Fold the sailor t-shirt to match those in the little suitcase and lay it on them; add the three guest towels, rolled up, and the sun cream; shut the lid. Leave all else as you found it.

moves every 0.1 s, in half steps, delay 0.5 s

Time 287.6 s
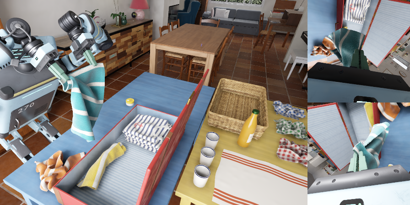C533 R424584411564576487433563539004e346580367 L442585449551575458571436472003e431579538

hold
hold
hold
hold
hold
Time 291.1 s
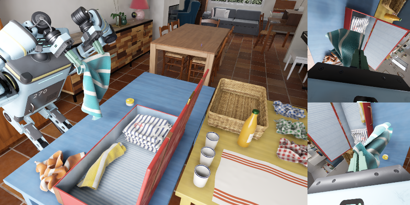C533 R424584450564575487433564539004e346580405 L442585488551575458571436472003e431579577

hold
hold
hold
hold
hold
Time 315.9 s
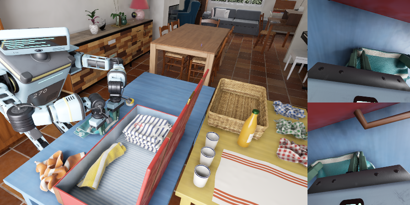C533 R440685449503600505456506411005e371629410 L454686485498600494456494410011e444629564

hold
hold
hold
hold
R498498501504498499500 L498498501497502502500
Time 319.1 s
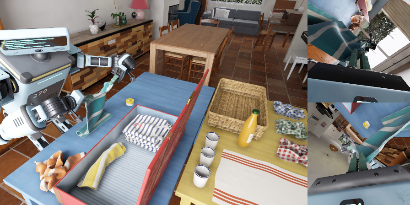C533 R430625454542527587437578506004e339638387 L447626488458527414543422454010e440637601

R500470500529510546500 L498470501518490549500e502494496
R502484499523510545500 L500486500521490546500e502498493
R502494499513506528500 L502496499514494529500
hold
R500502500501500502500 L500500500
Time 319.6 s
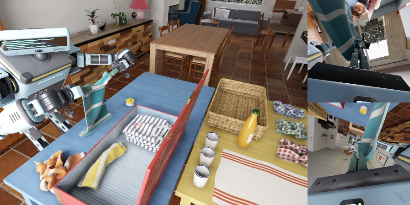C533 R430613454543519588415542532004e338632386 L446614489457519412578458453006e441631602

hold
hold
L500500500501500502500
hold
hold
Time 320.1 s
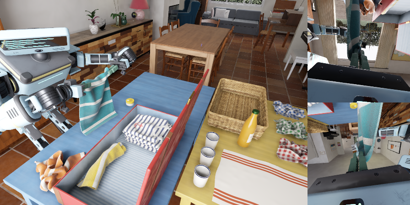C533 R430610454543517589410514541004e338629385 L446611489457517412588485454005e441631602

hold
hold
hold
hold
hold
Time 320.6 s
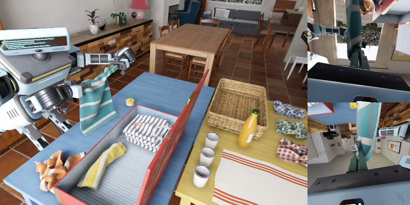C533 R430610454543517589410514541004e338629385 L446611489456518412588486454005e441631601

hold
hold
hold
hold
hold
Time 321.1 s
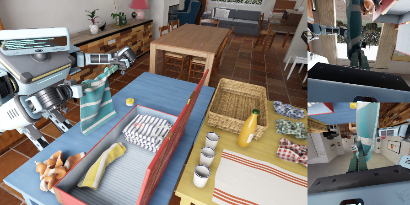C533 R430610454543517589410514541004e338629386 L446611489456518412588486454005e441631601

R502492499510504520500e504504502 L503492500510496520500
R502486499519510540500e504498502 L503484500522492541500e502494496
R502488499523510548500e503492500 L503484500525490548500
R500490500523510548500e504496502 L502490499524490547500e502496499
R503490500523510548500 L503490500524490547500e500500497
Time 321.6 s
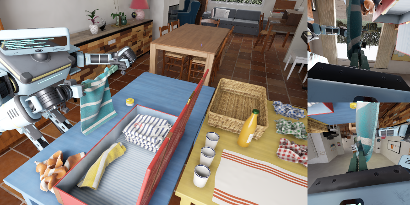C533 R430610454543517589410514541004e338629386 L446611489456518412588486454005e441631601

R503490500523510548500e504496502 L502490499525490548500e500494500
R502490499523510548500e507500502 L502492499525490548500e500490500
R502492499524508550500 L502490499523490548500e502494496
R502490499525508548500e504496502 L502490499523490548500e502496496
R502492499524510547500e503498500 L503492500525490548500e501500494
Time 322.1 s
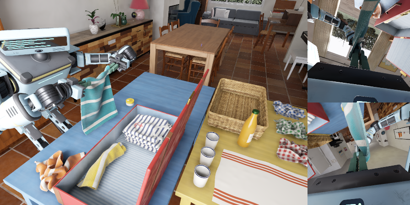C533 R430607454543517588414478546004e339629386 L447608489457518412589522461005e441629601

R503498498523510548500e500496500 L504498499525490548500e500502497
R503506498524510550500e500504500 L503506498524490550500
R506508498524510550500 L505508496524490550500e500508497
R506508498524510550500 L505508496525490548500
R505508496524510550500e504508502 L505508496525490548500
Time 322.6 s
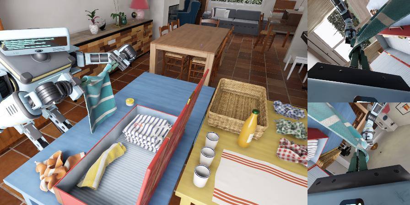C533 R431604454543517589442430542004e340627386 L448605488457518412569570480005e441628600

R505510496524510550500 L506508498525490548500e500506497
R506510498525510551500 L506508498525490551500
R506508498524510550500e504506502 L505510496525490551500
R505508496524510550500e504508502 L506508498525490548500e500504497
R505508496524510550500e504506502 L504508499525490548500
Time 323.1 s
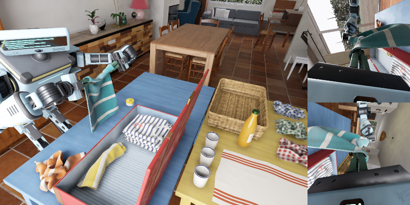C533 R432606453543517589484405526004e340628387 L449607488457518412531595504005e442628599

R505508496524510550500e504508502 L505510496525490551500
R504508499524510550500 L505508496524490550500e500506497
R504508499524510550500e501500502 L506508498525490548500e502508496
R505508496525510551500e503504500 L506508498527490550500e499510496
R506510498524510550500e503504500 L506508498525490551500e499510496
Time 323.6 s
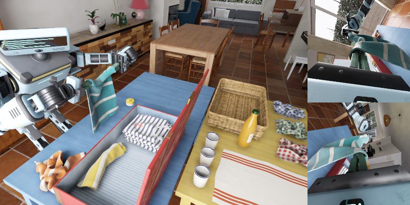C533 R433608452543517589526404506004e341629387 L450608487457518412489596525005e442629599

R506508498524510550500e501508502 L505510496524490550500
R506508498524510550500e504506502 L505508496525490548500e500502497
R505510496525510551500 L506508498527490550500e500504497
R503508498524510550500e501504502 L503508498525490551500e500502500
R505508496524510550500e501506502 L503508498524490550500e500502500
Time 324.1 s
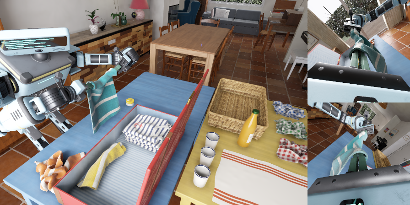C533 R435610452543517589569431480004e342630387 L452611487457518412442569543005e442631597

R506510498524510550500e504506502 L506508498525490548500e500506497
R505508496524510550500e504508502 L506510498527490550500
R505508496525510551500e501502502 L505508496527490550500e500504497
R505508496524510550500e499492498 L505508496525490548500e499508496
R506508498524510550500e499488498 L505510496524490550500
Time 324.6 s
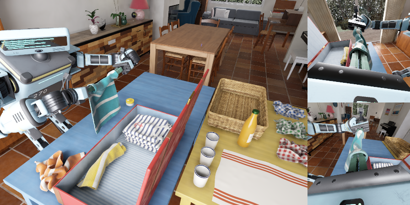C533 R436613451543517588589475461004e342631388 L453613486457517412415525547005e442632597

R504508499524510550500e499488498 L506508498525490551500
R503510498524510550500e499488498 L506508498525490548500
R505508496524510550500 L505508496525490548500
R505508496524510550500 L505508496527490550500
R506510498524510550500 L506508498525490548500
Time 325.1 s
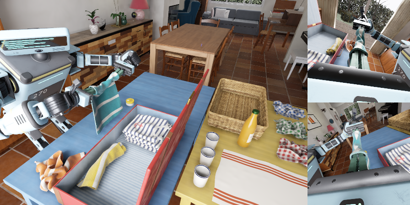C533 R438615450543517589585526454004e343631388 L454616485457518412411474538005e442633596

R506508498521510546500e499480498 L504508499523490545500e499482506
R504506499519508543500e495458496 L502508496522492543500e497454510
R502504499515506531500e493456498 L502504499515494531500e499450508
R500502497508504514500 L503502500508496514500
hold
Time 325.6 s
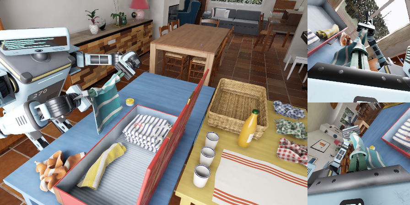C533 R439617450543517589561567457004e342628388 L456618484456518412429433522005e442630596

L500500500
hold
R500500500
hold
hold
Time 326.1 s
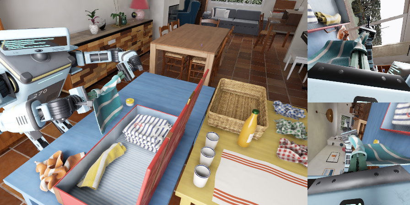C533 R440619449543517588534588466004e341621387 L457620484457517412453412506005e442623598

hold
hold
hold
hold
hold
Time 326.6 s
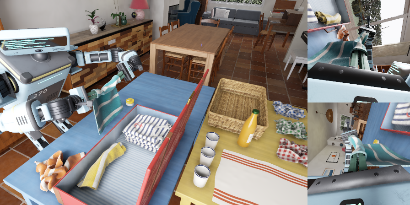C533 R440619449543517588534588466004e341621387 L457619484457518412453412506005e442622598

hold
hold
hold
hold
hold
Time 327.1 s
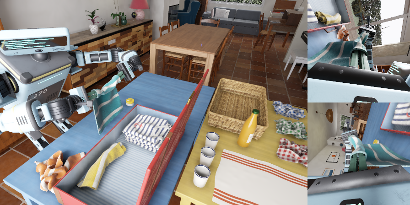C533 R440619449543517588534588466004e341621387 L457620484457518412453412506005e442623598

hold
hold
hold
hold
R529510486 L531510485500500500500
R559520472500498500500 L559520469
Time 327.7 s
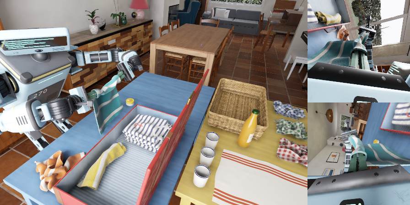C533 R440619449543517588534588466004e341621387 L457620484457518412453412506005e442623598

R566532469498498501500 L566532464
R553538474497500502500 L552538472504498499500
R517546493495502504500 L517548493506498498500
R481558509494502505500 L483558510508498497500
R454566521490502507500 L455566523510498497500
R437568529490500510500 L439568532515500497500
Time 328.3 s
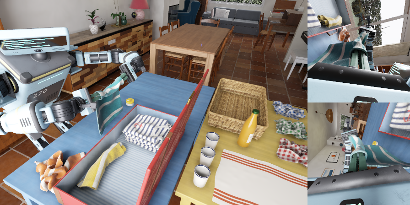C533 R446621446543517589535588466004e347623390 L463622481456518412452412506005e443624592

R430572533488500511500 L432572535518500497500
R430576533485502513500e451494477 L432574535519498496500
R432578532485502513500e456476480 L433578534519498496500
R432576530485502513500e465466486 L436578534519498496500
R436578527482502513500e477458492 L439578532521498495500
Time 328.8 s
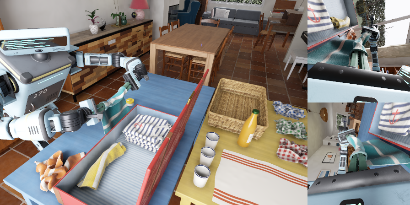C533 R447635445542524587531587461004e348627390 L464636480458524412450413501005e443629591

R442576525481502514500e489450498 L442576530522498493500
R448576523482502516500e500452503 L450576527524498495500
R455568520484502512500 L459568522521498495500
R466558515484500509500 L467558516518498494500
R474544512486500508500 L475546513514500495500
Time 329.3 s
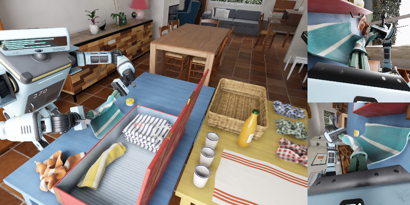C533 R427658455540541582520583449004e334622384 L444659490460541418447417484005e439625607

R480532510489500505500 L481532511511500495500
R486520505494500505500 L487522509
R493510500497500502500 L494510505503500498500
hold
hold
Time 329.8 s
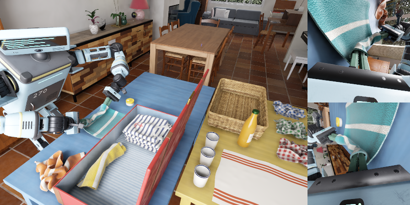C533 R416675461536555575512577437004e334614385 L433675496464555425444423470005e438616606

hold
R500500500500500500517
hold
hold
hold
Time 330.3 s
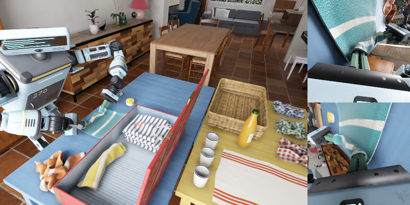C533 R413680462535560572510574433004e336611386 L430680497465560428442426467005e439613605

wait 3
R498498497500500500495
R497496492
R493492488
R493488483
R489486478
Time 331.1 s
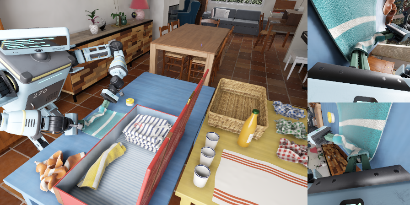C533 R413680462535560572510574434016e336611386 L430680497465560428442426467005e439613605

R487482472
R484472467
R481464464
R482462466
R486466471
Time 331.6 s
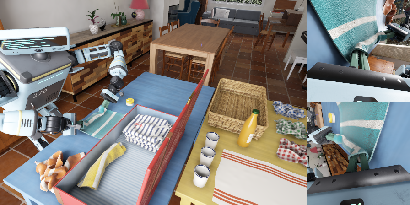C533 R411678459535560572510574434011e333610385 L430680497465560428442426467005e439613605

R493478483
R498492494
hold
hold
hold
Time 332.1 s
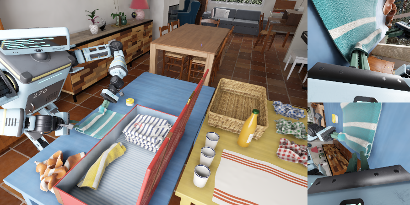C533 R406668449535560572510574434011e321607382 L430680497465560428442426467005e439613605

hold
R502502499498498497500
R503502498495496494500e505492504
R504504495493496490500
R507504492491494487500
R509506491487490482500
R510508490485488479500
R512508489482486476500
